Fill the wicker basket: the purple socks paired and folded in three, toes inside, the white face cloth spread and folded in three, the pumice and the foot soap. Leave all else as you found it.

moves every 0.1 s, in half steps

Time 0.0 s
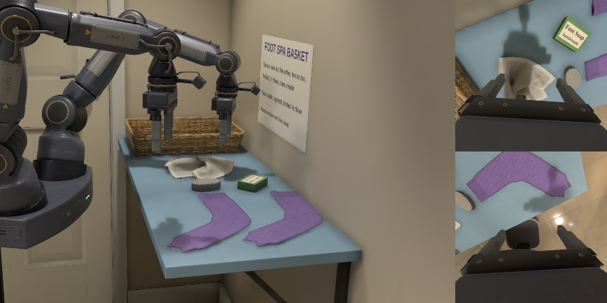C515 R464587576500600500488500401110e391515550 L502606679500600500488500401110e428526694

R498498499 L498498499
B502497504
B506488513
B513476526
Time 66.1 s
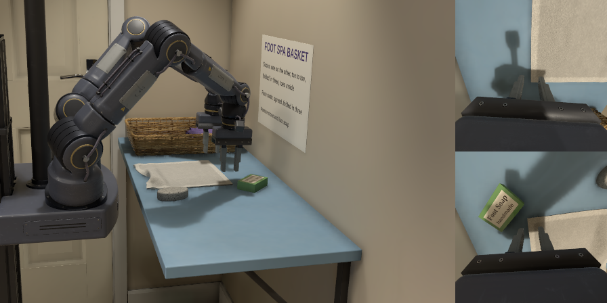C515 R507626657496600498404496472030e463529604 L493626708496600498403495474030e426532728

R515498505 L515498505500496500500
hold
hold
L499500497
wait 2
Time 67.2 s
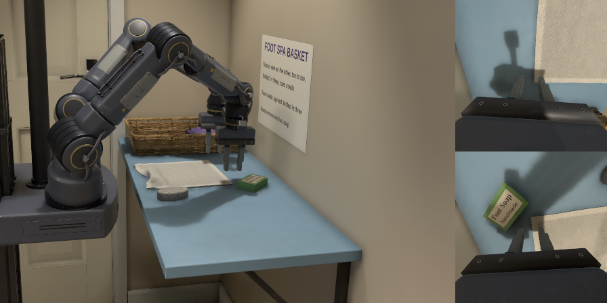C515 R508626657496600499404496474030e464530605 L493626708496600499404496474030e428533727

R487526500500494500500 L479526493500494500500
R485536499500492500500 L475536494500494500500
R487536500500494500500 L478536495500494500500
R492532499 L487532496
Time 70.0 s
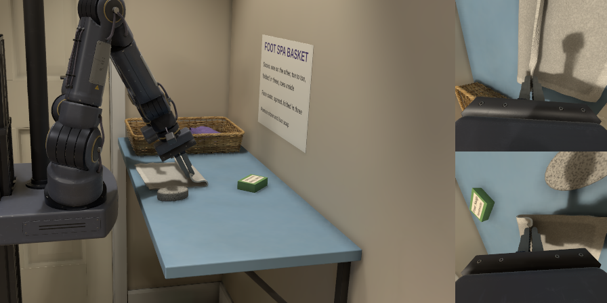C515 R477629649544589513414546476004e420511612 L460628698544589515416546472004e397514716

R480520491502500494500e443514566 L480524489
R491512495e474510534 L491514495
Re492504512 L497504497
hold
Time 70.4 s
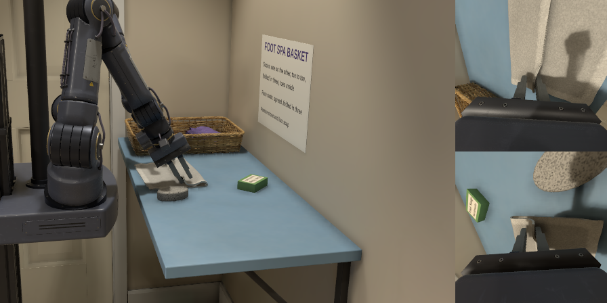C515 R474632648546588513416548476019e413513620 L458632697545588515417547472018e400514716

hold
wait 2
R487486496500500500508 L487486496501500498508
R473472491499500502510e482484452 L475472492500500500510
R460460487498500508500e494476416 L460458487498500508500
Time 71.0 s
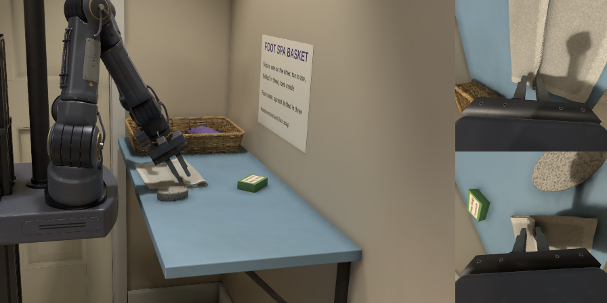C515 R472629647546588513415548476019e411511616 L456629696545588515417548472018e395513716

R451456482494498517500e510476392 L450454486494498517500
R438474476490496530500e533484397 L435474481490500532500
R421498470485494546500e548496423 L418498475485500546500
R419514470483494551500 L414514474483500551500
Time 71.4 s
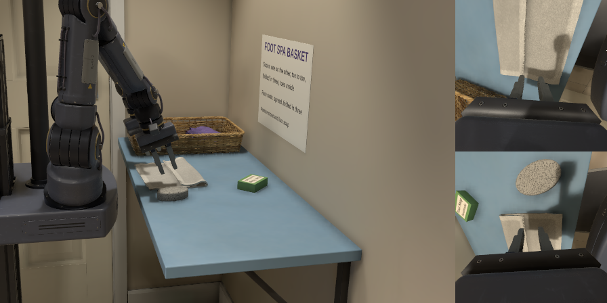C515 R460624643528596508408529472029e416508596 L443624693527596509409529469028e381512716

R426516474487494548500 L421516477483500547500
R449510481491496533500 L446512485488502532500
L473504491495500515500
L492500498498500506500
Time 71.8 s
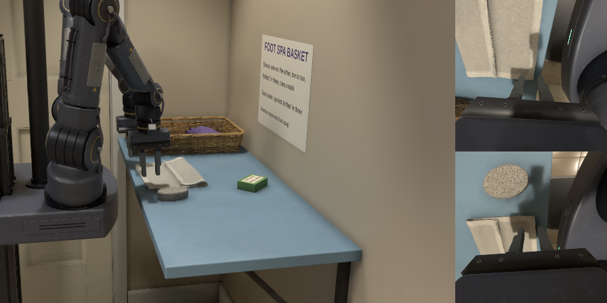C515 R449626639504600502405504468029e422508593 L432626689504600501405505468028e381512716

R498500499
hold
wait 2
R501500498
R501502498 L500500500
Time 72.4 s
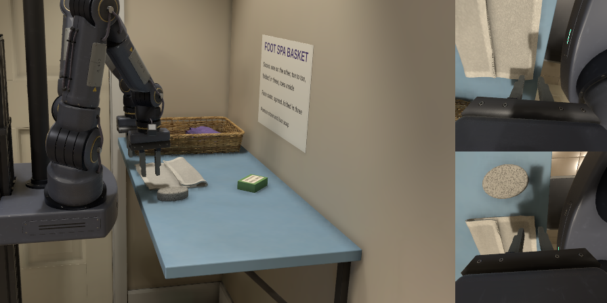C515 R449626639504600502405504468029e422508593 L432626690503600501405504468028e382512716

hold
R499500497
hold
hold
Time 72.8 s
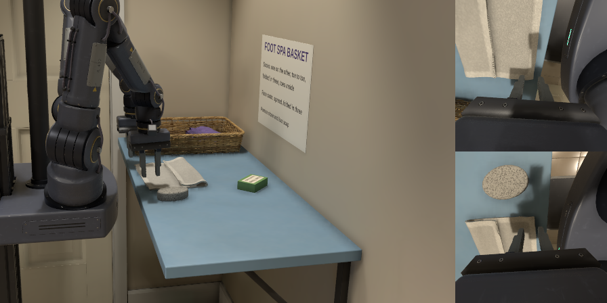C515 R449626639504600502405504468029e422508593 L432626690503600501405504468028e382512716

R500514500 L501514498
R502528501 L506528496
R502536501498502499500 L506536496
R502534501 L506534496
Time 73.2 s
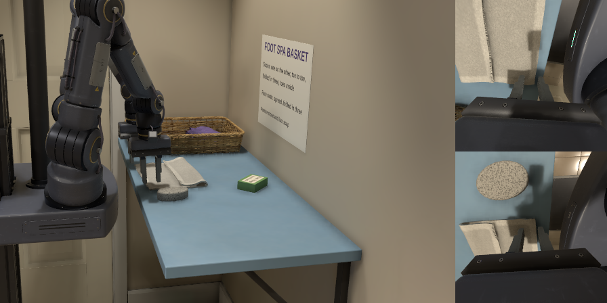C515 R450632639504600501405504469029e424509599 L433632689503600501405503468028e389513717

R500530500 L501530496
R500522500502500501492 L499522497500502500493
R500512500 L500512500
R504504501500500500490 L504506501501500498486
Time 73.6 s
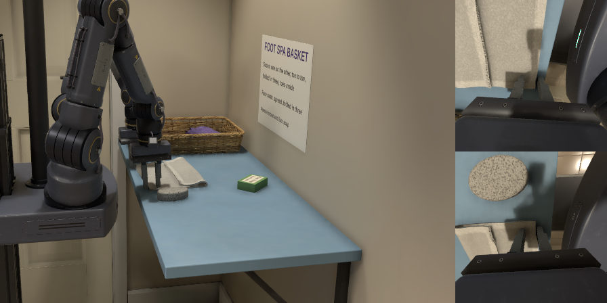C515 R450635639504600502405505469019e426510604 L434635689504600501405504469024e395513717

R506506500500500500490 L506506502
R506504500500500500491 L504506501499500502492
R506504500 L504506501
R504506499499500502495 L506506502499500502495
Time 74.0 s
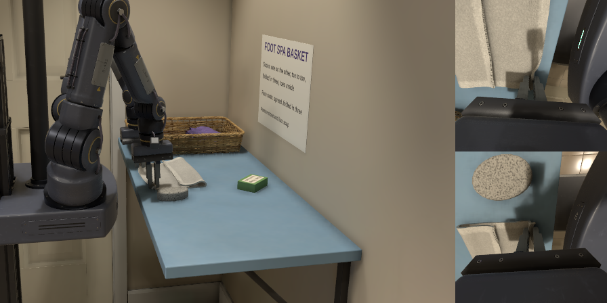C515 R452635640505600502405505469005e427510604 L435635689504600501405504469006e396514717

R508506501 L508506502500500500495
R506506500 L508506502
R506506500
hold
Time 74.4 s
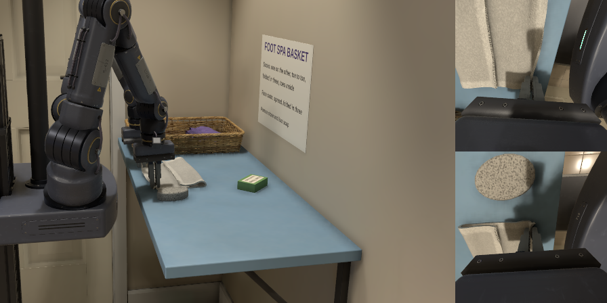C515 R453635640504600502405504468004e428511604 L436635689504600501405504469004e396514717

L502508501502500501490
hold
hold
R520488504496500507500 L518490508498498508500
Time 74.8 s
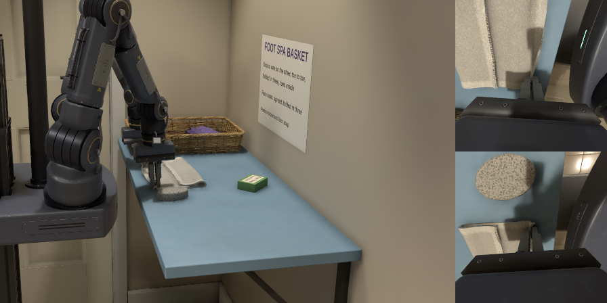C515 R453635640504600502405504468004e428511604 L436635690504600501405504469004e397514717

R537470510493502515500 L537472514494498517500
R553454517493502523500 L553458517493500523500
R557448518494502525500 L556450516492500525500
R563452518493502529500 L561452520491500529500
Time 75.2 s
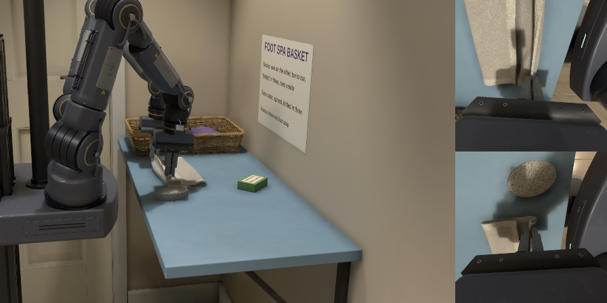C515 R464626644488599497406487470004e434512603 L447626693488599496406487468004e400516719

R565466519491502529500 L565466521490500530500
R567488520491502529500 L565488521491500529500
R565506519491502529500 L563504520491498529500
R556520516493500523500 L553518517493500523500
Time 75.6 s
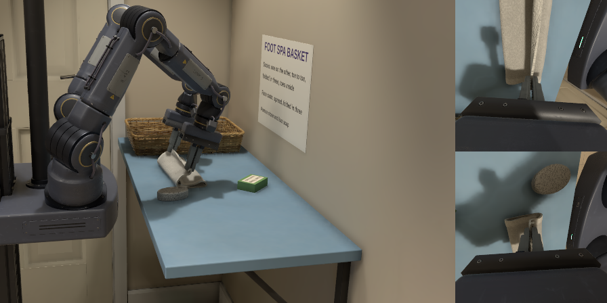C515 R478624648468594491410466473004e448520611 L460624698468594489411466470004e416523722

R544526512495500515514 L541524515494500517515
R531528508498500508500 L530528512
R523528505 L523528507
R514518502 L513518504500500500500
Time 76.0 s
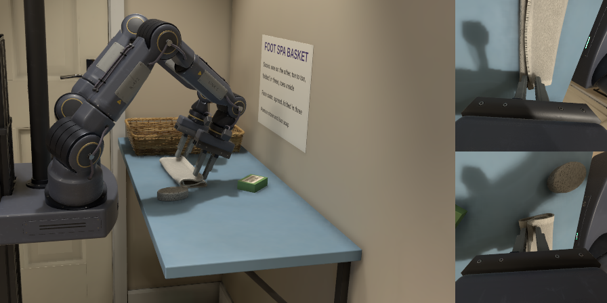C515 R484630650463592489412461473018e456528617 L467630700463592487413461471019e426530724

hold
R498500499 L499500497
hold
hold
hold
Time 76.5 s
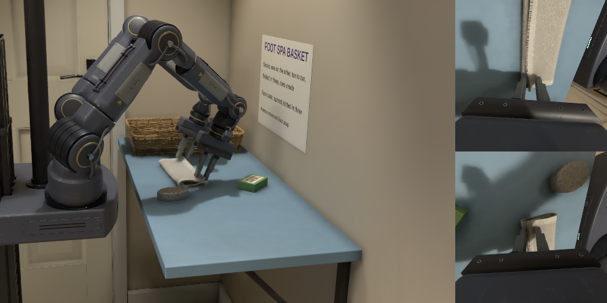C515 R484631650463592489412461473018e457528618 L467631700463592487413461471019e427531724

R510484501500500500508 L510484503500500500508
R522468505500500500510 L521468507500498500510
R523454505503494499500 L523454507503492499500
R515452501505482497511 L513452504503484499500
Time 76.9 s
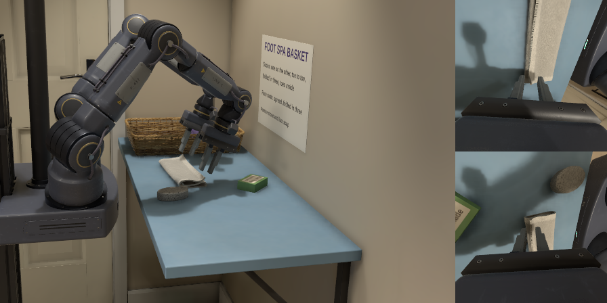C515 R488624651464592489412462470025e457528617 L471624701464592487414461467029e427530724

R504464495513464494500 L502462501505466497500
R495484490518450491500 L490482499508450496500
R489498488520442490500 L484498497510440495500
R487502489521440488500 L482502498510440495500
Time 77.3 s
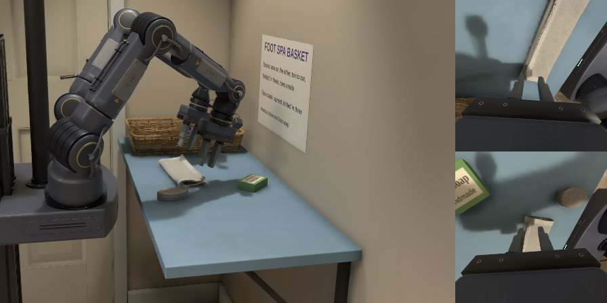C515 R487621649474596489427473438029e454524612 L469621701472594480430466437029e420525723

R487504489521440488500 L484502499510440495500
R487502489520440490503 L484502499510440495503
R487502487520440490500 L484504499510440495500
R487504489520440490500 L484504499509440497500
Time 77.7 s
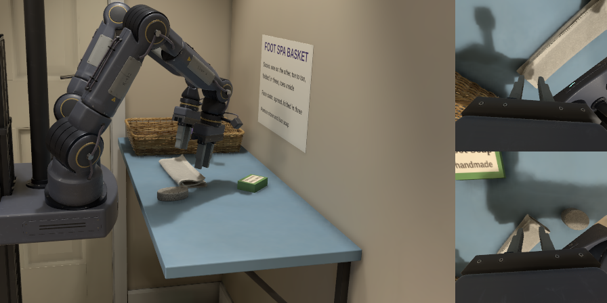C515 R485622647485599495459489409032e450520604 L466622701485596478462473412029e412521722

R487504489523440488500 L484502499509440497500
R486502491520442490500 L483502501510442495500
R485502489520442490500 L483502501510442495500
R484502491520440490500 L483502501510440495500
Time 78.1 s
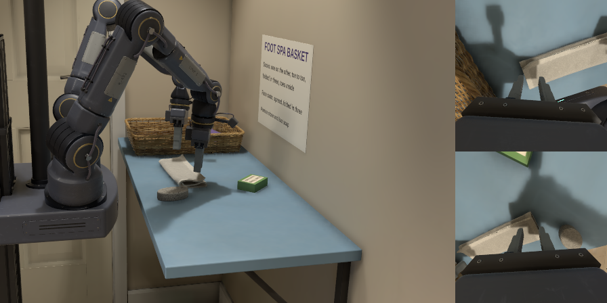C515 R482623645493600505500505400032e448517595 L463623702497598481501481402032e404517719

R484502491520442490500 L483502501510440495500
R485502493520444490500 L482502503508444494500
R489500494513464494500 L489502501505464497500
R495500496505486497500
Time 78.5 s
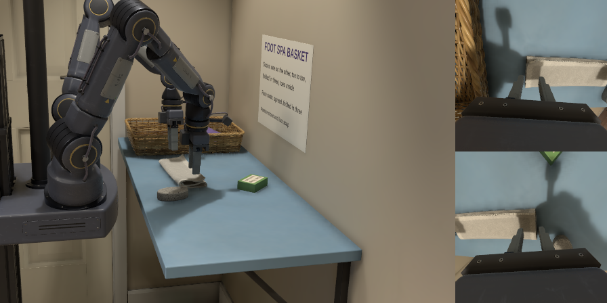C515 R480623644495599514532515406032e446516587 L460623702505599486532485406032e398514717

hold
hold
R498498499
hold
L498498499
R498498499
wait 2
